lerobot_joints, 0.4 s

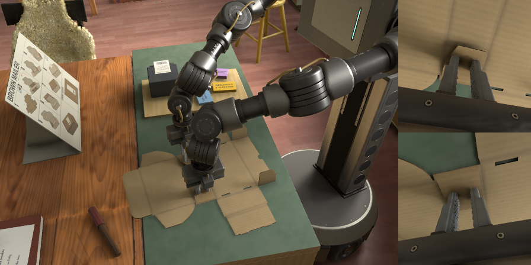R joints 84 -16 -129 29 -54 34 65, 637 13 783, 2 17 -98, -99 10 -1, 18. L joints 85 4 -121 37 -60 30 37, 654 152 781, -2 -17 -99, -100 10 0, 18. Torso joints 686. Base. Camera 927 797 1670, -28 -67 -69, -90 42 -4
{"right_j1.pos": 84.1, "right_j2.pos": -15.8, "right_j3.pos": -129.4, "right_j4.pos": 28.9, "right_j5.pos": -54.0, "right_j6.pos": 34.2, "right_j7.pos": 64.8, "right_grip.pos": 17, "left_j1.pos": 85.1, "left_j2.pos": 3.5, "left_j3.pos": -121.2, "left_j4.pos": 37.3, "left_j5.pos": -60.2, "left_j6.pos": 30.0, "left_j7.pos": 36.7, "left_grip.pos": 17, "t1.pos": 686.4, "forward.pos": 0.0, "left.pos": 0.0, "turn_left.pos": 0.0}

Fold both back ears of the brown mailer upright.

{"right_j1.pos": 82.8, "right_j2.pos": -17.1, "right_j3.pos": -131.9, "right_j4.pos": 26.2, "right_j5.pos": -52.8, "right_j6.pos": 36.3, "right_j7.pos": 65.1, "right_grip.pos": 17, "left_j1.pos": 84.2, "left_j2.pos": 2.5, "left_j3.pos": -122.2, "left_j4.pos": 35.2, "left_j5.pos": -59.5, "left_j6.pos": 31.0, "left_j7.pos": 36.3, "left_grip.pos": 17, "t1.pos": 686.0, "forward.pos": 0.0, "left.pos": 0.0, "turn_left.pos": 0.0}
